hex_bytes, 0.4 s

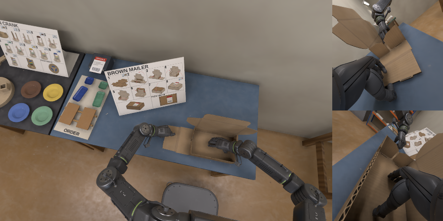R 303 1085 187, -2 100 2, -90 -3 43, 81, tips 13 -9 103, 18 89 104, 3 90 105, -11 90 102, -24 88 86. L 20 1096 261, 24 97 3, -97 24 -10, 19, tips 14 -18 90, 14 -61 91, 5 -37 62, -8 -34 56, -18 -33 50. Base. Camera 1098, 1 93 36, 100 -1 0

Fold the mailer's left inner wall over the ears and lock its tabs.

8008008008008008000008008008008008008008027F07FC8008008008008008008067CF7EC83E80480BC40800800800800800800800800800800800800800800800800800800
